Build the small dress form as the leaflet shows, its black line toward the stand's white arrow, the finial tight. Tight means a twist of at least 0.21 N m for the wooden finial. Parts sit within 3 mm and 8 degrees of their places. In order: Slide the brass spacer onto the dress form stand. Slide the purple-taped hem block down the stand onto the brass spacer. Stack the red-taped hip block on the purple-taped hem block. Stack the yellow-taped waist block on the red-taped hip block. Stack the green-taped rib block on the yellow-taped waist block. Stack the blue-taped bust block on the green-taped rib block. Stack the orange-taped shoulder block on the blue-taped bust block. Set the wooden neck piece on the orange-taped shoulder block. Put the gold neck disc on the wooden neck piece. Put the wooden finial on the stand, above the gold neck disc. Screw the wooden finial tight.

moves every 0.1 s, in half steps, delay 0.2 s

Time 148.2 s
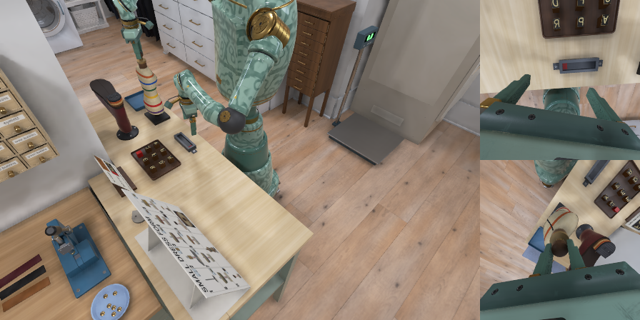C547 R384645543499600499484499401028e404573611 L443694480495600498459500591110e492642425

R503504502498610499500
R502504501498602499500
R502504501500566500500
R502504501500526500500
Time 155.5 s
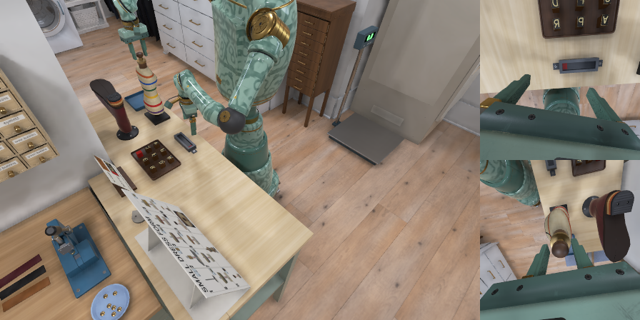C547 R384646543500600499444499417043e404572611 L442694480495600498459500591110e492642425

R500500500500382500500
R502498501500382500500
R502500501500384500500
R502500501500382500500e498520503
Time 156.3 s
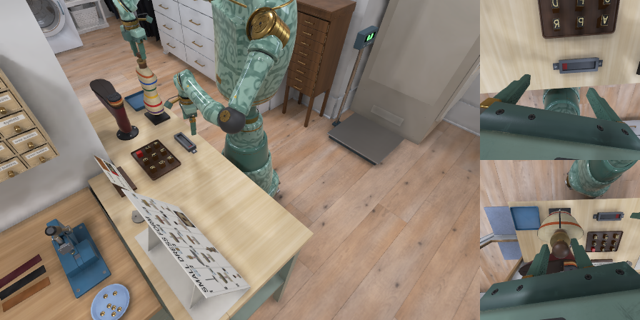C547 R384645543500600499585499448043e403582613 L442694480494600497459500591110e492642425

R500500500499382502500
R502500501502384501500
R502500501502384501500
R501500498500382500500
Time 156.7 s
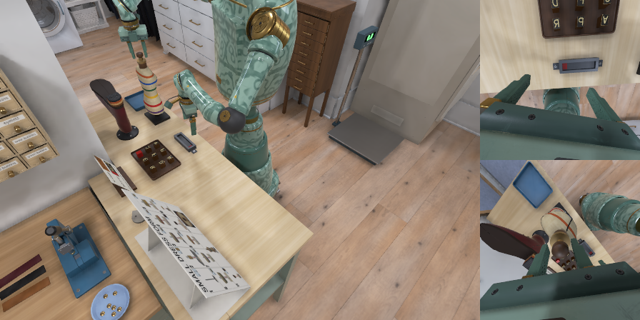C547 R384646544500600499591500542043e403589614 L442694480495600497459500591110e492642425

R501500498500382500500
R502498501500382500500
R502498501500382500500
R500500500499382502500
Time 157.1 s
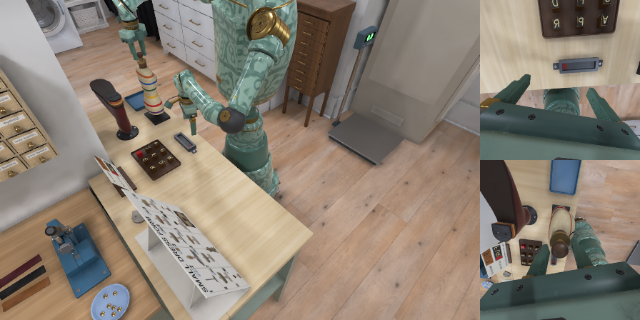C547 R384646543500600500528500596043e403594613 L442694480495600497459500591110e492642425

R500500500499408502460
R500500500500454500460
R503500500500488500466
R500500503500500500500
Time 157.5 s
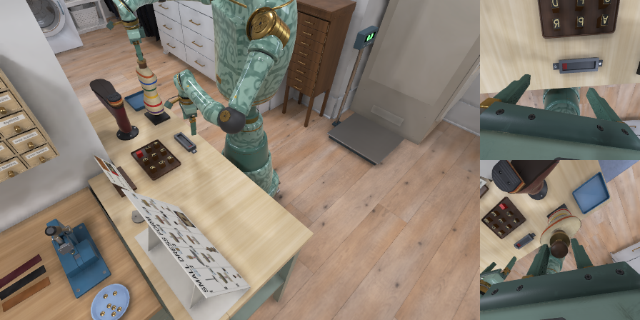C547 R384646543500600499457501590028e403598613 L442694480495600498459500591110e492642425

R500500503500526500500
R502500501500572500500
R502500501500608500500
R502500501500618500500
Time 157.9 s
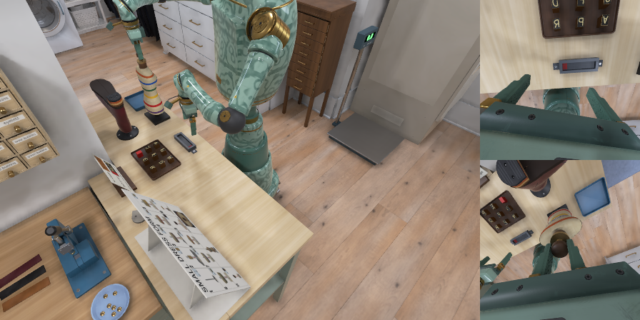C547 R384646543500600499467501594028e403597613 L443694480495600498459500591110e492642425

R500500503500618500500
R500500503500618500500
R500500503500620500500
R500500503498618499500
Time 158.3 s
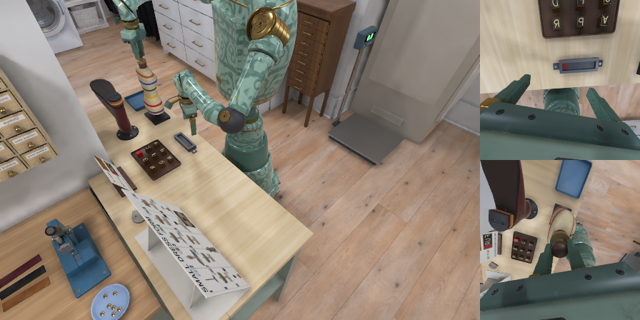C547 R384646543500600500540501592028e403593613 L442694480495600498459500591110e492642425

R500500503500618500500
R500500503500618500500
R500500503500618500500
R500500503500618500500
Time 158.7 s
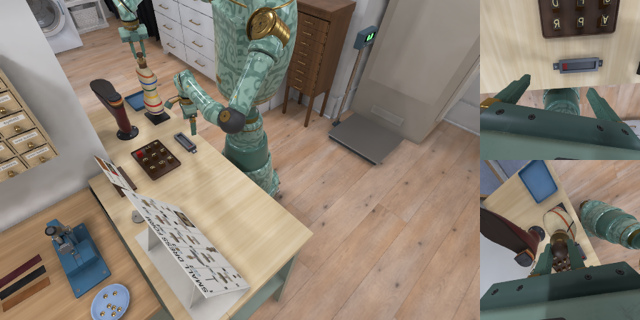C547 R384646543500600499596500529028e403587613 L443694480495600498459500591110e492642425

R500500503500618500500
R502500501501618498500
R502500501501620498500
R502500501500620500500
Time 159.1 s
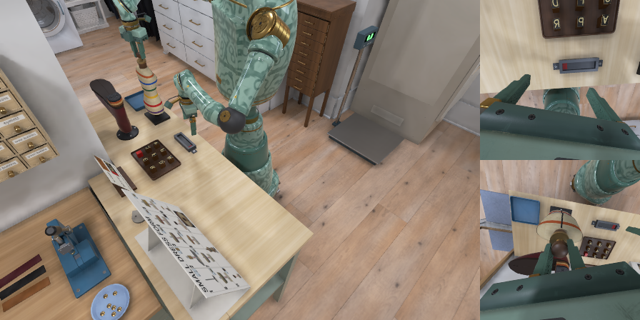C547 R384646543500600499585500447028e403582613 L443694480495600498459500591110e492642425

R502500501500618500500
R502500501500618500500
R502500501500618500500
R502500501500618500500e506466489
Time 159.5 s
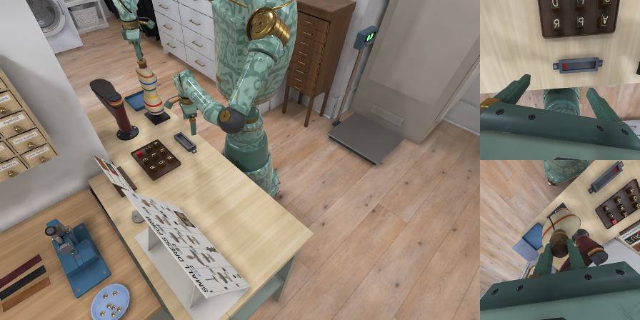C547 R384646543500600500503500400028e404575611 L442694480495600497459500591110e492642425

R502500501500616500500
R502500501500618500500
R502500501500592500500
R502500501500546500500
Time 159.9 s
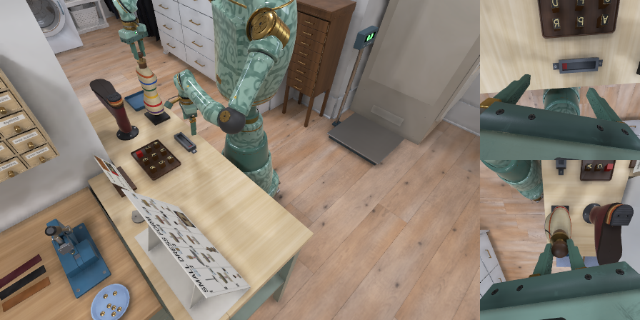C547 R384646543500600500426500433028e405568609 L443694480495600498459500591110e492642425

hold
hold
R502500501500500500515
hold
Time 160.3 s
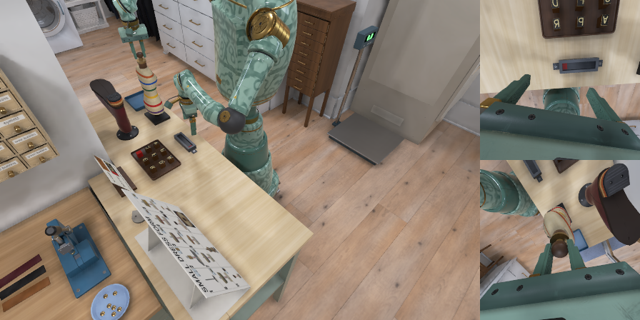C547 R384646543500600499409500459028e405567608 L442694480495600498459500591110e492642425

hold
hold
R500498500500492500500
R500498500500452500500
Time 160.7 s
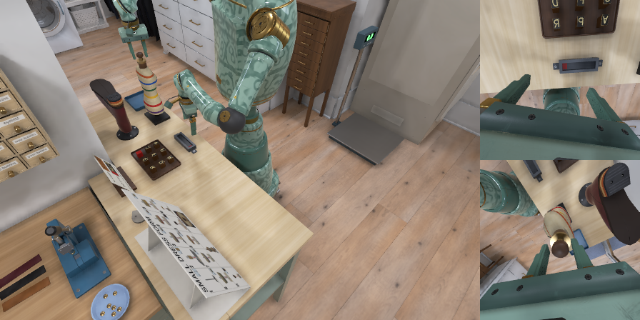C547 R384646543500600499409500459043e405567608 L442694480495600497459500591110e492642425

R500498500500408500500
R500500500500386500500
R500500500500382500500
R502500501500382500500
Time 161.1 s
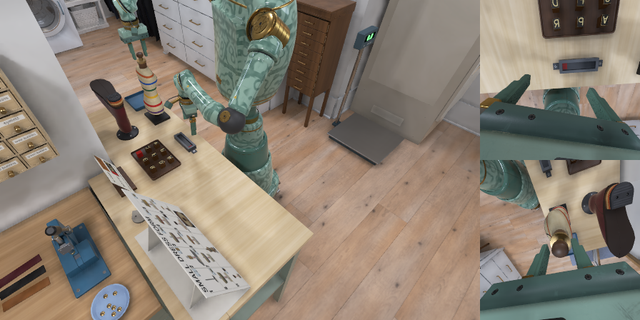C547 R384646543500600500435500424043e405571610 L443694480495600498459500591110e492642425

R502500501500382500500
R500500500500382500500
R500500500500382500500
R500498500500382500500
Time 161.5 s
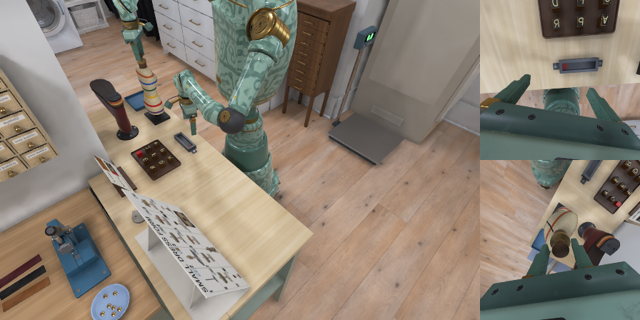C547 R384646543500600500505500400043e404576612 L442694480495600498459500591110e492642425

R501498498500382500500
R503500500500382500500
R502500501500382500500
R502500501500382500500
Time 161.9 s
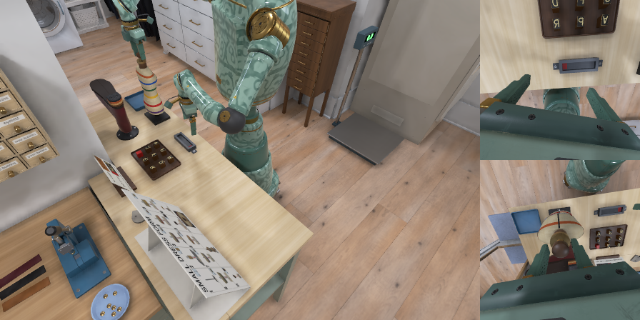C547 R384646543500600500579500439043e403582613 L442694480495600497459500591110e492642425

R500500500500384500500
R500500500500382500500
R500500500500382500500e500516503
R502500501500382500500
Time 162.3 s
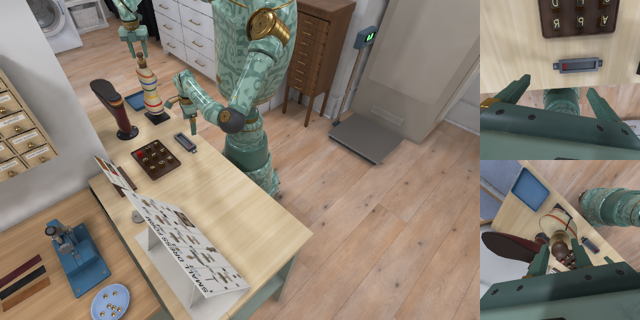C547 R384646543500600499598500521043e403587613 L442694480495600497459500591110e492642425

R502498501499382502500
R502500501500382500500
R500500500500382500500
R501500498500382500500
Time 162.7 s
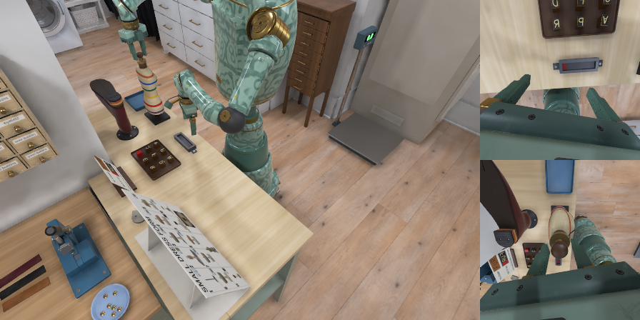C547 R384646544500600499538501592043e403593614 L443694480495600497459500591110e492642425

R501498498499390502460
R501498498499430502460
R500500500500474500469
hold
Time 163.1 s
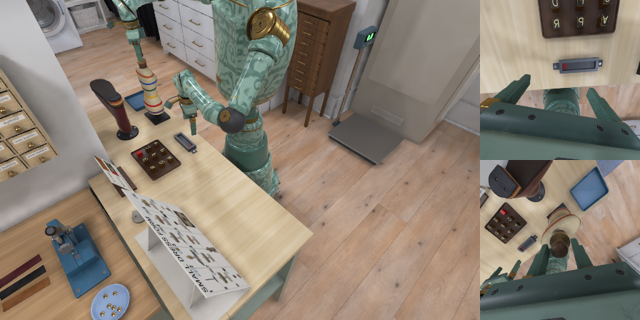C547 R384646543500600499460501591028e403598613 L442694480495600498459500591110e492642425

R500500503500508500500
R500500503500548500500
R502500501500592500500
R502500501500614500500
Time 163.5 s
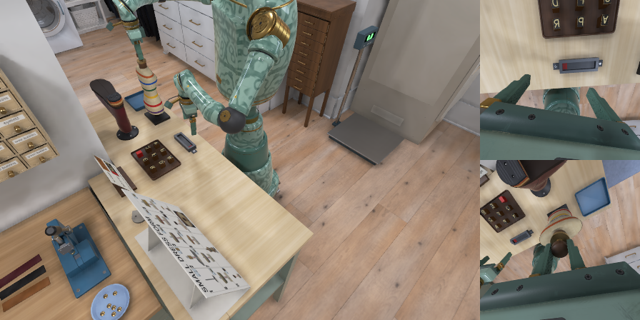C547 R384646543500600499460501592028e403597613 L443694480495600498459500591110e492642425

R500500503500618500500
R500500503500620500500
R500500503500620500500
R500500503500618500500
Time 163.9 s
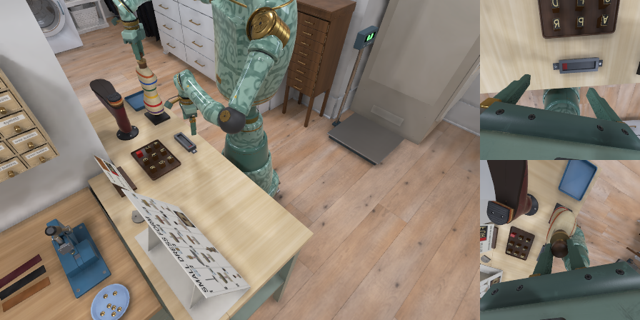C547 R384646543500600499539501592028e403592614 L443694480495600498459500591110e492642425

R500500503500618500500
R500500503500618500500
R500500503500620500500
R500500503500620500500
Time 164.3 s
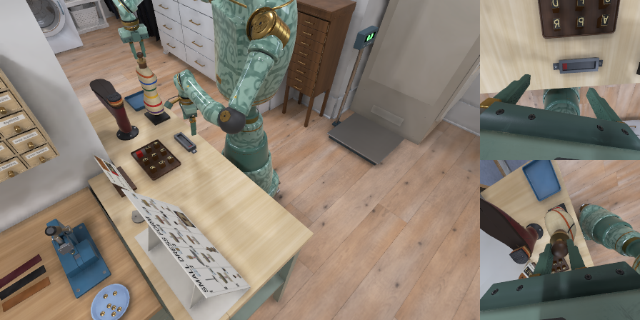C547 R384646543500600499592500540028e403588613 L443694480495600498459500591110e492642425

R502500501500620500500
R502500501500618500500
R502500501500618500500
R502500501500618500500
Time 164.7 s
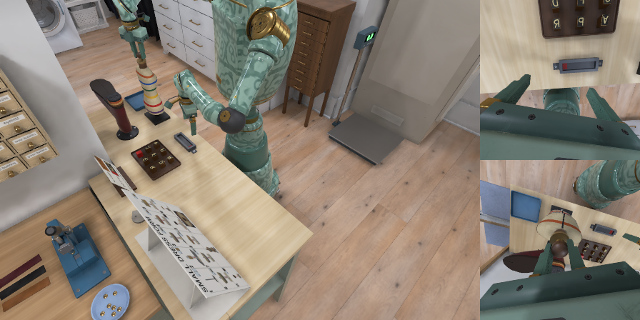C547 R384646543500600499584500446028e403581613 L442694480495600498459500591110e492642425

R502500501500618500500
R502500501498618499500
R502500501498618499500
R502500501498618499500
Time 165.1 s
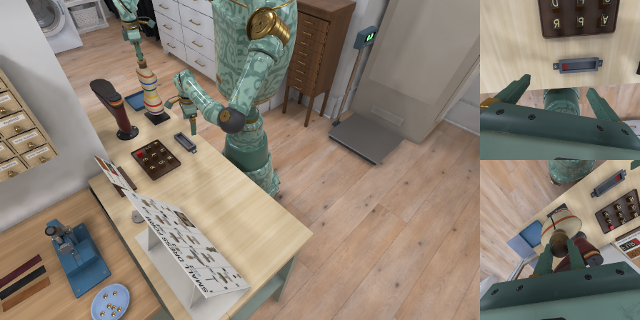C547 R384646543499600500514500401028e404575611 L442694480495600497459500591110e492642425

R502500501500618500500
R502500501500618500500
R502500501500610500500
R502500501500570500500
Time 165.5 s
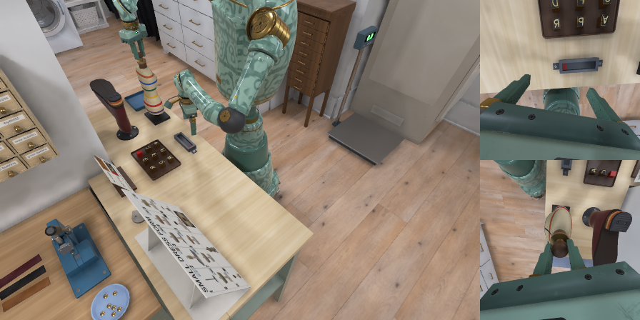C547 R384646543500600499434499425028e405569609 L442694480495600497459500591110e492642425

hold
R502500501500504500500
hold
R502500501500500500515
